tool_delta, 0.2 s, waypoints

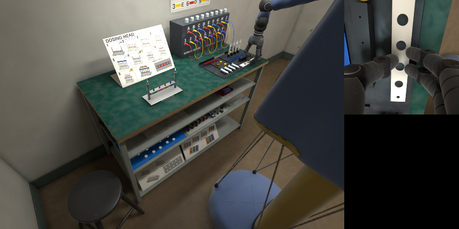R 584 643 1287, 0 100 0, 62 0 -78, 10, tips 0 -16 177, 15 16 179, -15 16 178. Base. Camera 1474, 0 68 73, 100 1 0

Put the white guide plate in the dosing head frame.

R500500499500500500490t500510496i500492497m500493497 B500500500
